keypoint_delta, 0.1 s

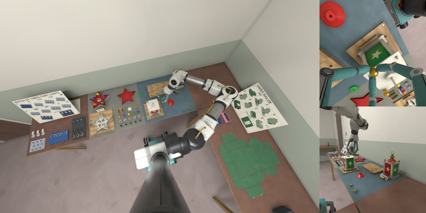R 13 936 435, -36 93 -11, -71 -35 -61, 16, tips 0 -13 199, 13 7 199, -13 7 199. Base. Camera 1142, 0 93 36, 100 0 0

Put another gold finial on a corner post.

R464482470454476458477478481t500502499i494498498m508498498 B500500500
